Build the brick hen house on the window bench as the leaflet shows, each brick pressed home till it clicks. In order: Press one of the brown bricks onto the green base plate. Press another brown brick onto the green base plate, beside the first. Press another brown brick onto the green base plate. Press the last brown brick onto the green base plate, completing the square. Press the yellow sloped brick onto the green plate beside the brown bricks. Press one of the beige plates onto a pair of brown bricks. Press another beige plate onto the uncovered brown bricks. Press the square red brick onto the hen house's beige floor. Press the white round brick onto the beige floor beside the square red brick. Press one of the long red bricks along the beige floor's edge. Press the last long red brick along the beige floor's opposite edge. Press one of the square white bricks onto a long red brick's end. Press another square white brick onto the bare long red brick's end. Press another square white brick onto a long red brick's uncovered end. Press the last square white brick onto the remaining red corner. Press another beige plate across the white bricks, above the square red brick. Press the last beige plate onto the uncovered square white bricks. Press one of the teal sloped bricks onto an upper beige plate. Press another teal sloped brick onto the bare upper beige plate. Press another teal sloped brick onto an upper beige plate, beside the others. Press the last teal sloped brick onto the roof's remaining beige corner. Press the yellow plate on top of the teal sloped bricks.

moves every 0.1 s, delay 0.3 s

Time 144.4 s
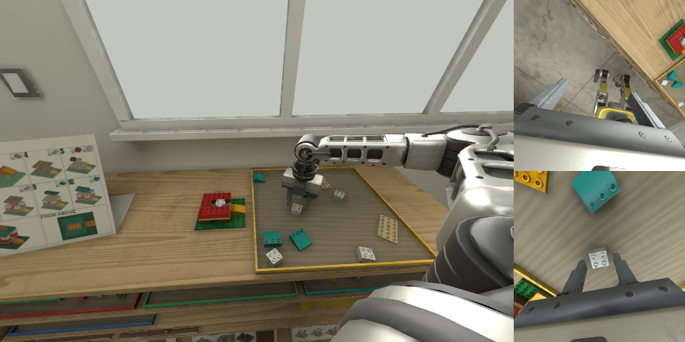C535 R530610347500600500590499457048e590539311 L408519257500600500584500554110e401477186 E467535

hold
hold
R500500500500500501460
R500500500500500501460
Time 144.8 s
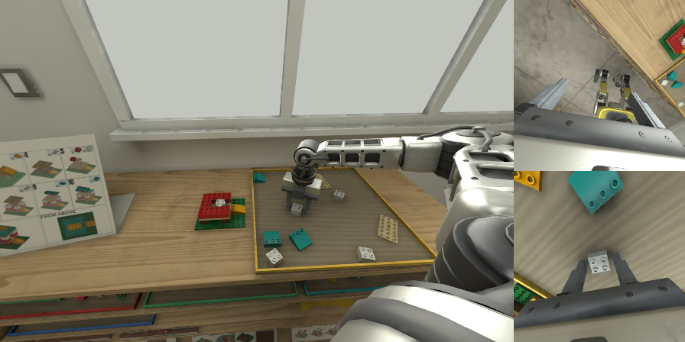C535 R530612347500600500590500457048e590539312 L408519257500600500584500554110e401477186 E467535

R500500500500500500460
R500500500500500500490
R500500500500500500490
R500500500500500500490
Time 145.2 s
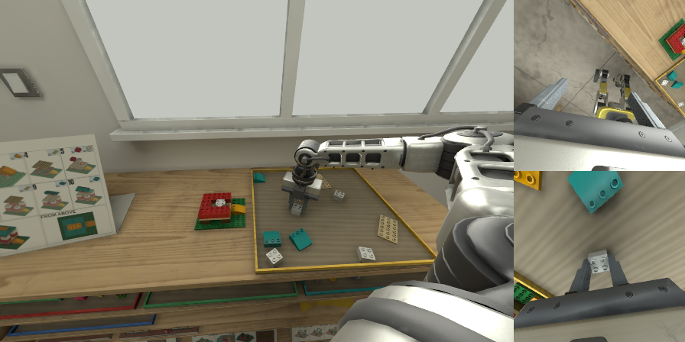C535 R530612347500600500590500457031e590539311 L408519257500600500584500554110e401477186 E467535

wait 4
R500491500
R498482500
R488476501500499500500
R476476502500497500500
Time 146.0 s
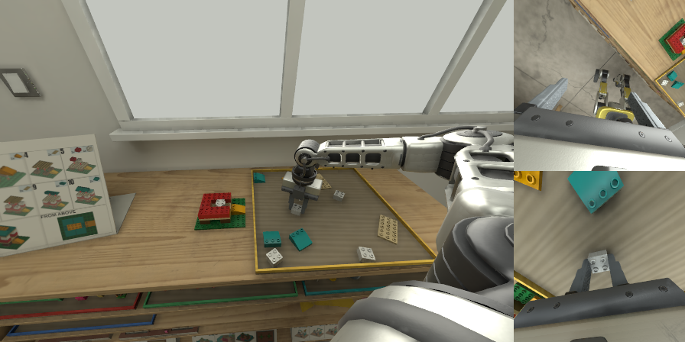C535 R530611347500600500590500457031e591539311 L408519257500600500584500554110e401477186 E467535

R462481504500494500500
R451489505500492499500e462497527
R446492504500490500500
R445493504500489500500
